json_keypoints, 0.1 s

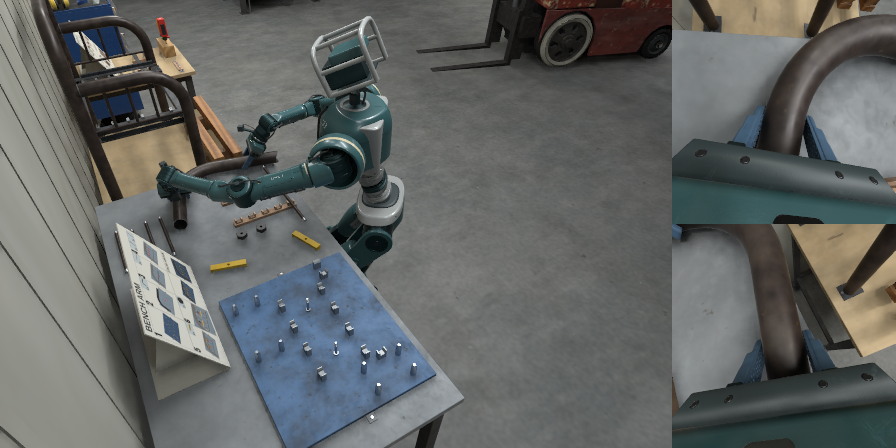R 518 -99 22, 52 28 -81, 47 -88 0, 51. L 684 168 22, 25 -49 -84, -89 -46 1, 53. Base. Camera -198 1389 1100, 16 -73 -67, -98 -20 -1
{"right": {"points": [455.5, -132.3, 118.7, 501.0, -67.8, 21.6, 534.3, -130.4, 21.5]}, "left": {"points": [654.1, 226.9, 122.2, 651.6, 151.5, 22.0, 716.1, 185.3, 21.4]}, "base": [0.0, 0.0, 0.000]}

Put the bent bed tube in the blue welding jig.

{"right": {"points": [455.4, -132.2, 140.7, 503.4, -72.2, 43.6, 531.9, -125.9, 43.5]}, "left": {"points": [653.9, 226.7, 144.8, 657.0, 153.4, 44.8, 712.4, 183.0, 44.5]}}
